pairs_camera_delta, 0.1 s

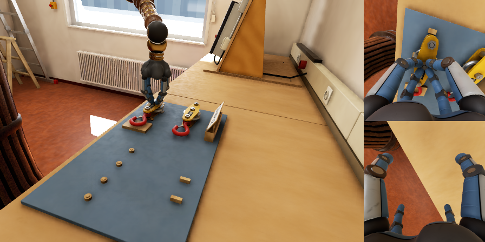R -435 115 57, -8 89 46, 2 46 -89, 195, tips 0 -110 179, 109 0 179, 0 109 179, -109 0 179. L -119 -97 988, -9 88 47, 74 -26 62, 15, tips 0 19 179, 18 -2 179, 0 -16 178, -16 0 179. Base. Camera 1416, 8 -88 -47

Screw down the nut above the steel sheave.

R: position x=+0 y=+0 z=+0 index index_x=+0 index_y=+0 index_z=+0 middle middle_x=+0 middle_y=+0 middle_z=+0 | L: position x=+1 y=+0 z=-1 rotation rx=-1.9 ry=+20.5 rz=+11.0 grip=-14 thumb thumb_x=+0 thumb_y=-9 thumb_z=-4 index index_x=-14 index_y=+3 index_z=-7 middle middle_x=+0 middle_y=+13 middle_z=-7 ring ring_x=+16 ring_y=+1 ring_z=-8 | base forward=+0 left=+0 turn_left=+0.0
